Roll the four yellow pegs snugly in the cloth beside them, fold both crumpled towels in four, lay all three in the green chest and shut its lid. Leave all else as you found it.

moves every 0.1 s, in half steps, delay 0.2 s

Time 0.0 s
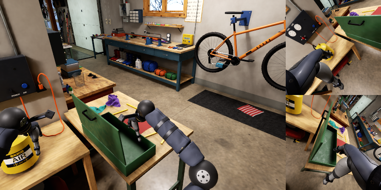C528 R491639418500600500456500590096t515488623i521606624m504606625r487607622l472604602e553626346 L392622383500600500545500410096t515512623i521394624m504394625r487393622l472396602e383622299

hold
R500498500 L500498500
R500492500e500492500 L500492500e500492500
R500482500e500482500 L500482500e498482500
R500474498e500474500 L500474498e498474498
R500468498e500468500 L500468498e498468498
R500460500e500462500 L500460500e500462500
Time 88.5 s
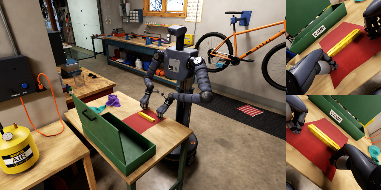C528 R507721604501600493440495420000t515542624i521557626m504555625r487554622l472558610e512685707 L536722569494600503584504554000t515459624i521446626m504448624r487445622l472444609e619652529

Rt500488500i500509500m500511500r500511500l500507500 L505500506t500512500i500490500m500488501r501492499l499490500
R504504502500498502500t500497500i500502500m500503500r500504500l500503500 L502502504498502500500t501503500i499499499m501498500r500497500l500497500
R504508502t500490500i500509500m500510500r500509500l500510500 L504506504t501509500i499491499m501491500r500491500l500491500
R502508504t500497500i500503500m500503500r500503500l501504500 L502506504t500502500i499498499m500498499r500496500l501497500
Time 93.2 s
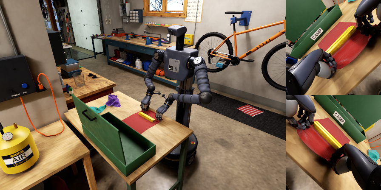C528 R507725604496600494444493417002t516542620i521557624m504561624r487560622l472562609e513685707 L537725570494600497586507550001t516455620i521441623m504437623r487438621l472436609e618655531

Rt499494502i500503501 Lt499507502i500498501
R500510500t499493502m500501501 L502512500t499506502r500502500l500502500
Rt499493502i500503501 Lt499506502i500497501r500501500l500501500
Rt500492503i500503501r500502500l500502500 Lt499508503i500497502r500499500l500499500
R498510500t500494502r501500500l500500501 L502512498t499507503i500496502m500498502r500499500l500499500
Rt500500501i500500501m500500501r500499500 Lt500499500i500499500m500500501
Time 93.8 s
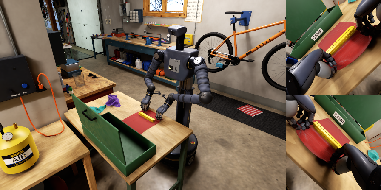C528 R507725603496600494444492417005t516540622i521559624m504561624r487559622l472561609e513685707 L536725570493600497586507550004t516458622i521442624m504438624r487440621l472438609e618655531

R498510500t501505499i500497499m500498500l500499500 L502512498t501491497i500504499m500503499r500501500l500501500
Rt501507498i500496499m500497499l500499499 Lt501492497i500504499r500502500
R498508500t501511496i500493498m500496499r500499500l500498499 Lt501487495i500507498m500504499
L502510498t501487494
R498508500t502515494i500491497m500496499r500499500 L500510498t502484493i500509497m500503499l501501500
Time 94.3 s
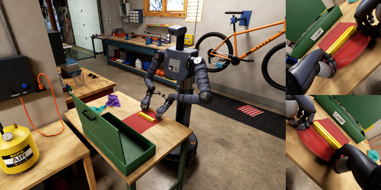C528 R507725603496600494444492417000t516544621i521557624m504558624r487557622l472558609e513685707 L536725569494600497586507550000t516455621i521442624m504441623r487442621l472439609e618655531

Rt502516493i500489496m500495498r500498500l500499500 Lt502483492i499510497m500504499r500501500
R498510498t502517492 Ll500501500
Rt502518492i499488496m501495498l500499500 Li499511497l500501500
R500508498r500499500l500499500 L498510496t502482492m500503499r500501500l500501500
Rl500499500 Li500512496l500501500
R498508496t502518491i499487495m500496499r500499500l500498500 Lt502481491m500504499r500501500l500502500
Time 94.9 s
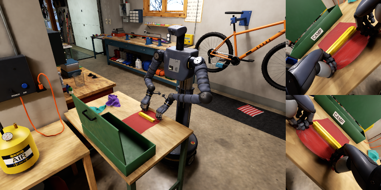C528 R507725603496600494444492417000t517545621i521557624m504554623r487555622l472557609e513685707 L536725570494600497586507550000t516455621i520442624m504442623r487443621l472440609e618655531

Rr500499500 Lr500501500
Rr500499500 L498510496i499513496r500501500
Rt502519491 Lt502481491r500501500
Rr500499500
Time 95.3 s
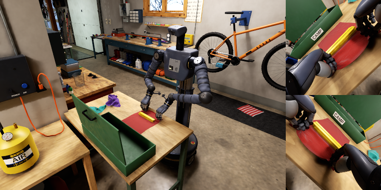C528 R507725603496600494444492417000t516545621i521557624m504554623r487553622l472555609e513685706 L536725569494600497586507550000t516455622i521442625m504444623r487444621l472443609e618655531

Ri499486495 L500510496t502480490m500503498r500501500l500501500
Li500513495
hold
R498510500 Lm501503499
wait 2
R498506500 L500508498
R498502498 L500504498
R496496498m500496499 L498498496
R496488496502500498500 L498490496
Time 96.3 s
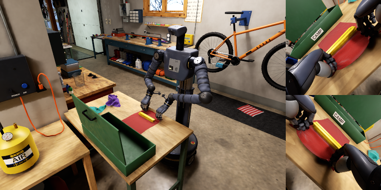C528 R507725603496600494444493417000t516545622i520557625m504554623r487553622l472555609e513685706 L536725569494600497586507550000t517456622i521442625m505445623r487445621l472444609e618654531

R493482495504502498500l500499500 L495484494502500496500
R491480493506502497500t502520490r500499500 L495480492503498494500
R489482491508502495500 L493482493503498494500
R487486489508502495500 L491484493503498494500
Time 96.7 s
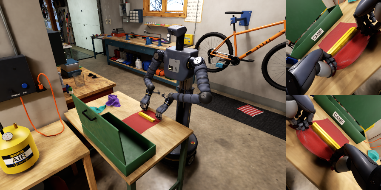C528 R506722602497600496443495418000t516545622i520557625m504553624r487553622l472554609e511685704 L535722568496600498586504550000t517455622i522442625m505445623r487445621l472444609e617653530

R489490493 L491490493503500494500
R494494497504500498500 L495494494
hold
R500500500500500500500 L500500500
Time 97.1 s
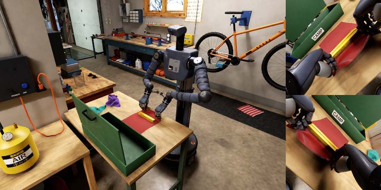C528 R504719601500600500442500418000t516545622i520558625m504553624r487552622l472554609e509685700 L534720567501600500586499551000t517455622i522442625m505445623r487445621l472444609e616650529

R500500500
L500500500
hold
hold
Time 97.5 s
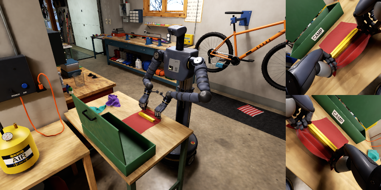C528 R503719600501600501443501418000t516545622i520558625m504553624r487552622l472554609e509685700 L534719567501600500586499551000t517455622i522442625m505445623r487445621l472444609e616650529

R500498500500502500500 L500496500500498500500
R498494498502502500500 L500492498502498498500
R494486499504504498500 L498486496502496496500
R492480497504504496500 L495482492502494496500
R489478495506506495500 L493478491504494496500
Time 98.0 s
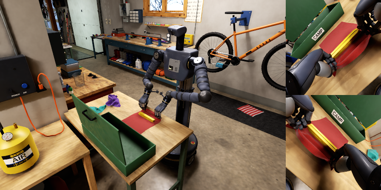C528 R503718600501600502442502419000t516545622i520558625m504553624r487552622l472554609e509685698 L534718566502600501585498552000t517455622i522442625m505445623r487445621l472444609e615650528

R487476493506506495500 L493476489505494493500e489480491
R487480491506506495500 L493480487505494493500e487480491
R485484492506506495500 L491484487505494493500
R483486490507504493500 L490486485505496493500
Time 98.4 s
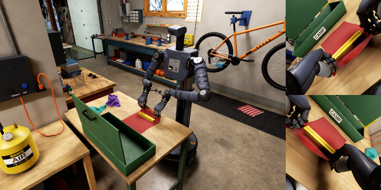C528 R501713599505600505438507422000t516545622i520558625m504553624r487552622l472554609e507685693 L533713564506600504583493556000t517455622i522442625m505445623r487445621l472444609e613646527

R481486488507504491500i500485494 L488486483507496493500
R482488486505504491500 L486488483509496493500
R480490486505502491500 L484488482509498493500
R478490484507502491500 L484490480509498493500
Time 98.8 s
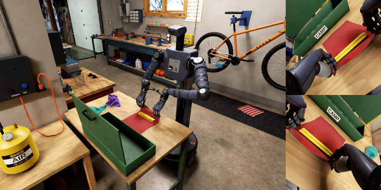C528 R497710597511599510436515425000t517545622i522558625m504553624r487552622l472554609e505685687 L530710561511599510580485558000t517455622i522442625m505445623r487445621l472444609e611643526

R476492485507502491500 L482492480507498493500
R478494482505502491500 L482494480507498493500
R480496484505502493500 L484496482508498495500
R485498490504502496500 L488496485506498497500
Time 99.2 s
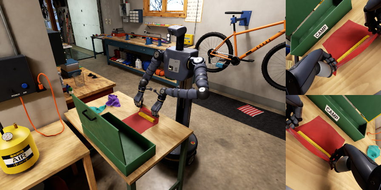C528 R493708593518597514436523426000t517545622i522558625m504553624r487552622l472554609e502683680 L526708557516597517578477558000t517455622i522442625m505445623r487445621l472444609e609641525

R489498493502502498500 L493498491504498498500
L497500494
hold
R500500502500500500500
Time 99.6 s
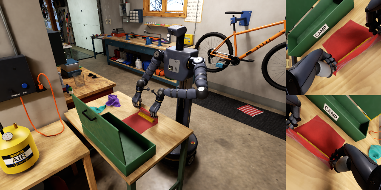C528 R490708591521597516436526427000t517545622i522558625m504553624r487552622l472554609e501682677 L524708555517596520577474558000t517455622i522442625m505445623r487445621l472444609e607641525

hold
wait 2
R496502498502500498500 L500502496500500498500
R493502495504500498500 L497504494502500496500
R487504489506502495500 L493506489505498493500
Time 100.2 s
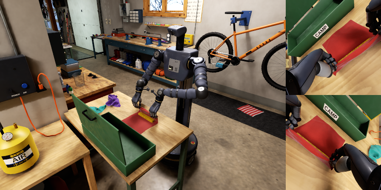C528 R490708591522596516436526427000t517545622i522558625m504553624r487552622l472554609e501682677 L524708555518596520577473558000t517455622i522442625m505445623r487445621l472444609e607641525

R482508486507502491500 L486508483507498491500
R480512484511502489500 L484512480509498489500e476492503
R478514482511502489500 L484514480509498487500
R480516484511502489500 L486516481509498487500
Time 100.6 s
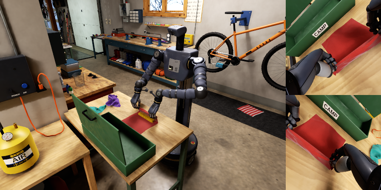C528 R488709589526594520437533429000t517545622i522558625m504553624r487552622l472554609e499680671 L522709553522594525575467557000t517455622i522442625m505445623r487445621l472444609e603640526

R482516486511502489500 L488518485511498487500
R485516488513500489500 L491520487509498489500
R487520489511500489500 L493522489509500489500
R489524491511500491500e487484475 L493524489509500487500
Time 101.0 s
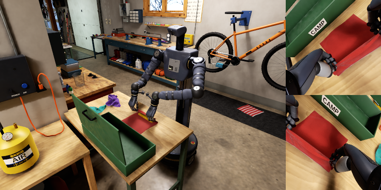C528 R484713585536589529440546434000t517545622i522558625m504553624r487552622l472554609e498677664 L518713550531589533570455555000t517455622i522442625m505445623r487445621l472444609e598641527

R489524491511500491500e483480478 L493526491509500487500
R489524493511500491500e485480477 L495526490507500489500
R491524495509500493500e488482481 L497526492505500491500
R494518497506500495500e489486487 L500520496503500492500
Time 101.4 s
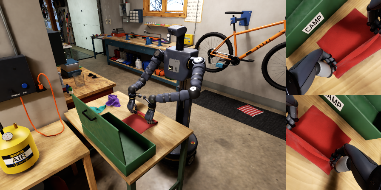C528 R482717584541584535444554437000t517545622i522558625m504553624r487552622l472554609e495674659 L517717548538584538566446552000t517455622i522442625m505445623r487445621l472444609e592643530

R496512498504500498500e491490495 L504512498503500494500
Re494494499 L504506498
hold
hold
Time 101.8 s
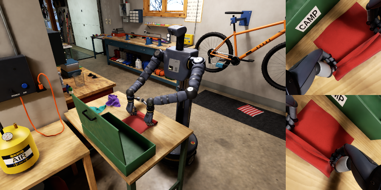C528 R482720583544581539446559440000t517545621i522558625m504553624r487552622l472554609e493671657 L517720548542581541564441550000t517454621i522442625m505445623r487445621l472444609e590644532

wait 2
R500502502 L502504500
R500504502 L502506500
R500506500500502500500 L502508500
R500508500 L502510498
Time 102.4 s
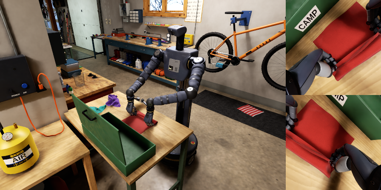C528 R482720583544581539446558440000t517545621i522558625m504553624r487552622l472554609e493671657 L516720548542581541564441550000t517454621i522442625m505445623r487445621l472444609e589644532

R502510498 L500512500
R502510498 L500510500
R502508500 L500508500t502481491
R500504500
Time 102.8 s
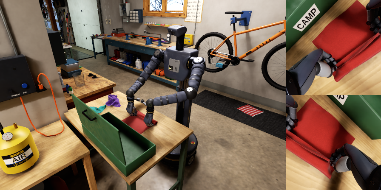C528 R482722583544581539445559440000t517545622i522558625m504553624r487552622l472554609e494672657 L516722548542581541564441550000t516454621i522442625m505445623r487445621l472444609e589645533

R500502500502500498500
Lr500501500
R500500500500500500500
hold
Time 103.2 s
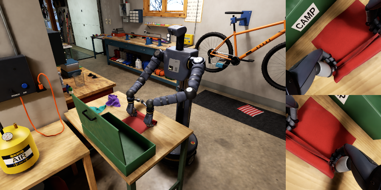C528 R482723583545580539446560441000t517545621i522558625m504553624r487552622l472554609e494672656 L516723548542581541564441550000t516454622i522441625m505444623r487445621l472444609e589645533

hold
hold
R500496500t501519491 L500498500
R500494500t500511495i498490496m500500499r500503500l500503501 L500496500t501490495i498510497m499500500r500497500l500498500
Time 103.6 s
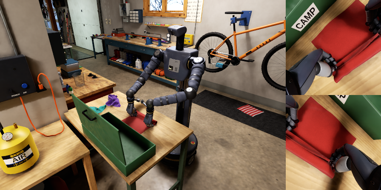C528 R482723583545580539446559440000t517545622i522558625m504553624r487552622l472554609e494672656 L516723548542581541564441550000t516454622i522441625m505444623r488446621l472444609e589645533

Rt499495500i499500499m500508501r500508500l500508501 Lt499506500i499500499m499494501r500492500l500493500
Rt498484503i499507501m500512502r500512500l500511500 Lt499517503i499494500m500490502r500489500
Rt499481503i500508501m500512502r500511500l500508500 Lt499519503i500492500m500491502r500491500l500493500
Rm500507501r500507500l501507500 Ll500494500
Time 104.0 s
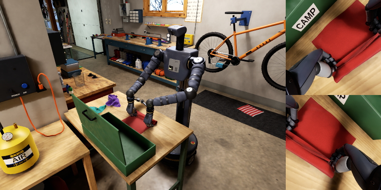C528 R482722583545580539446559440004t516541622i521559625m504560625r487559622l472561610e494672656 L516722548542581541564441550005t516459622i521440624m504439624r487439621l472438609e589645533

Rt500494501i500503500 Lt500506500i500498500m500495501
Rt500499500 Lt500501500
Rm500503501 Lm500496501
Rm500504501 Lm500495501
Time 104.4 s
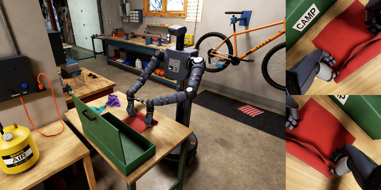C528 R482722583545581539446559440023t515528624i521566626m504565625r487566622l473568610e494672656 L516722548542581541564441550023t515472624i521434625m504435625r487434621l472432609e589645533

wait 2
R496496498m500505501r500501500 L498496498500500502500m500495501r500499500l500499500
R494490497498500502500t500498500i500501500m500506501r500502500l500502500 L495490494498500504500t500501500i500498500m500493501r500498500l500498500
R489480493494500505500m500505500 L491480489497500506500m500494501
R487470491491500507500t500497500i500503500r500503500l500504500 L491472489495500507500t500503500i500497500m500498500r500497500l500497500
R492464497487500513500m500500499 L497466492493502511500m500502500r500498500
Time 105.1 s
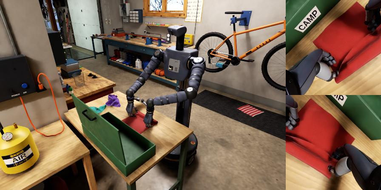C528 R481720582543582537445557439027t515526624i521567626m504570626r487568622l473569610e493671657 L515720546540583540565444551027t515473624i521433625m504429626r487433621l472431609e590644532

R498466502486500518500t500496500i500505500m500502500r500504500l500504500 L505466493492504515500t500503500i500498500m500501499r500497500l500497500
R503470508486502520500 L515468490490504515500
R505472508486502520500t500496500i500504500m500503500r500504500l500504500 L521470488488506515500t500503500i500498500m500498500r500498500l500498500e546478477
R509474511484502520500t500496500i500503500m500503500r500504500 L529474485488506517500e554478476
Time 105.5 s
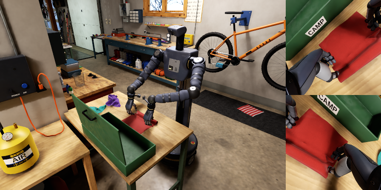C528 R479712582531591527437541434035t515522624i521572626m504572625r487572622l473574610e492673662 L516712544531589532572456553031t515476624i521430625m504430625r487429621l472427609e596641528

R514474515484502520500t500496500i500503500m500503500r500504500l500504500 L536476482490506517500t500503500i500497500m500498500r500498500l500498500
R518478518486502520500t500496500i500503500m500503500r500503500 L542478483490506515500m500499500
R518482518488502517500i500503500m500503500r500503500l500503499 L543482485491504513500m500499500r500498500l500498500
R516490514491500513500 L535490490493502509500r500499500
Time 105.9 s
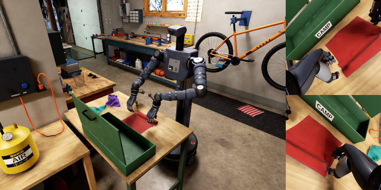C528 R481708584519597517432526432042t515518624i521575626m504576625r487576622l473578610e493676671 L523708540522595524579468553036t515479624i521428625m504428625r487427621l472426609e609637524

R509496509495500507500m500501500r500501500l500501500 L521494494497502506500
R504500504 L510498497498502502500
R500500502500500500500
hold
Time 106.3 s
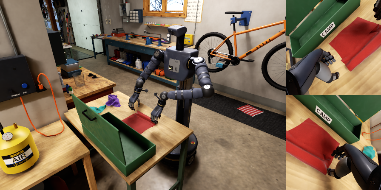C528 R483706586513598512430518431045t515517624i521577626m504577625r487578622l473580609e494677675 L528706538518596520581474553037t514479624i521427625m504427625r487426621l472424609e616636522

hold
R504500500498500502500 L502500496500504502500
R510500497496500504500t500499500l500501500 L507500489498508504500
R517500492493500509500 L514502476495516507500
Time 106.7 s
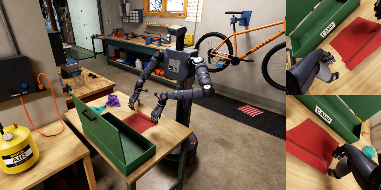C528 R484706586512599512430517431045t515517624i521577626m504577625r487578622l473579609e494677675 L528706538517597519582475551037t514479624i521427625m504427625r487426621l472424609e617636522

R525500489489500511500t500498500i500501500m500501500r500501500l500501500 L516504466491524509500
R531500487487500513500 L520506460491528511500
R533498486485500514500i500502500m500501500r500502500l500501500 L523506457491532511500
R531498487485500514500i500501500m500501500 L523508455489532511500
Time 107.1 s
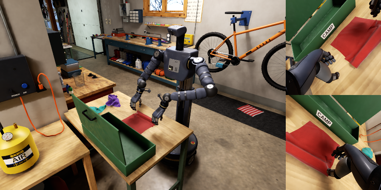C528 R488707584505600505429507430048t515515624i521578626m504578625r487578622l473580609e497679676 L531707531514598512590482539037t515479624i521427625m504427625r487426621l472424609e623635522

R531502487485500514500t500499500i500501500m500501500l500501500 L523512455491532511500
R530502485486500516500 L523514457493532513500
R530502485486500516500t500499500i500501500m500501500r500501500l500501500e517508504 L523514457496532515500e528486501
R530504483486500516500 L523516455498534514500
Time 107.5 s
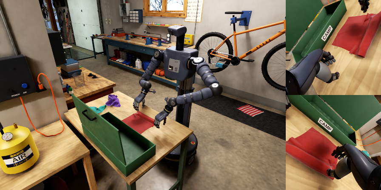C528 R494707580494600494429491430049t514515624i521579626m504579625r487580622l473581610e501683678 L536710521507600503598492517037t515479624i521427625m504427625r487426621l472424609e631633522

R529510485485500514500t501498500i500502500m500502500r500501500l500502500 L523520453500534514500
R529516485485500514500i500501500m500501500 L521526453502532516500
R528518483485500514500i500501500m500501500r500501500 L521528453502532516500e512544515
R529520485485498514500t500499500 L522528459500530514500
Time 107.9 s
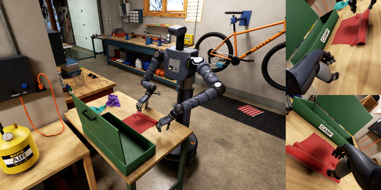C528 R500708576483597483431476432052t515513624i521580626m504581625r487581622l472583610e506685678 L540714511497600502600503493037t515479624i521427625m504427625r487426621l472424609e635633523

R525518485487498513500 L518526466500528514500
R517514490491500509500 L511518475499522512500
R510508495494500505500 L506512485501514506500
R504504498 L501506494500506502500
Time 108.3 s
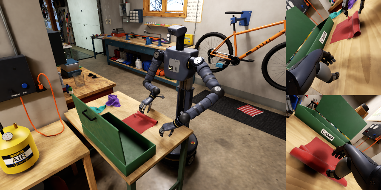C528 R505712573474593474434464434053t515512624i521581626m504581625r487581622l472584610e511687679 L544719504487599504595513473037t515479624i521427625m504427625r487426621l472424609e635642526

hold
hold
hold
R500502500502502500500
R500508498504502498500
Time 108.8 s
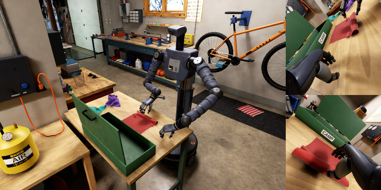C528 R505712572473593473435462434053t515512624i521581626m504581625r487581622l472584610e511688679 L544720503487599505595514471037t515479624i521427625m504427625r487426621l472424609e634643526

R500514496505500493500
R500520496507500491500
R500524496509500491500
R500526498509500491500
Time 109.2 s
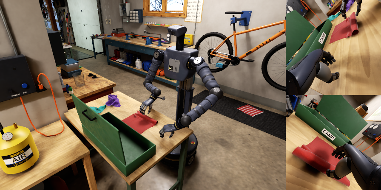C528 R506715572476594476433467434053t515512624i521581626m504581625r487581622l472584610e512688677 L544720503487599505595514471037t515479624i521427625m504427625r487426621l472424609e634643526

R500526498507500493500
R500524498504500496500e497498494
R500516500502500498500
R500510502
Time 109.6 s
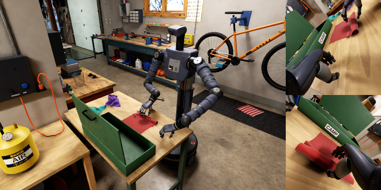C528 R506721571482597482431475432053t515512624i521581626m504581625r487581622l472584610e512688676 L544720503487599505595514471037t515479624i521427625m504427625r487426621l472424609e634643526

R500504500
hold
hold
R502502500t500501500r500498500l500498500
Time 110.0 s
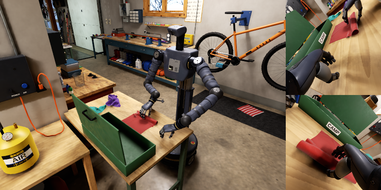C528 R506722571482597483431475432053t515512624i521581626m504581625r487581622l472584610e512688676 L544720503487599505595514471037t515479624i521427625m504427625r487426621l472424609e634643526

Rt500506500i500497500m500499500r500495500l500495500
R502502500t501509500i500495500m500498500
Rt501509499m500497499
Rt500508499i500495499m500496499r500496500l500496500
Rt499499500i500497500m500497500r500498500l500498500
